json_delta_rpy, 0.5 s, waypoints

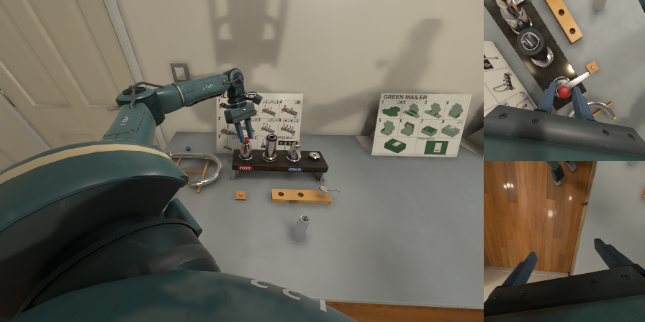R 418 -308 394, 0 1 -100, 42 91 1, 110. L 477 457 185, 0 -35 -94, -100 0 -1, 32. Base. Head 47 40. Camera 87 62 534, 52 56 -64, 73 -68 0

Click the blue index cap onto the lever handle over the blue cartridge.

{"right": {"position": {"x": 0.1, "y": 0.0, "z": -0.6}}, "left": {"position": {"x": -2.0, "y": 5.8, "z": 18.0}, "rotation": {"roll": 0.0, "pitch": 0.3, "yaw": 2.5}, "grip": 0.34}, "base": {"forward": -0.1, "left": 0.1, "turn_left": 0.0}, "head": {"pan": -0.2, "tilt": 0.0}}
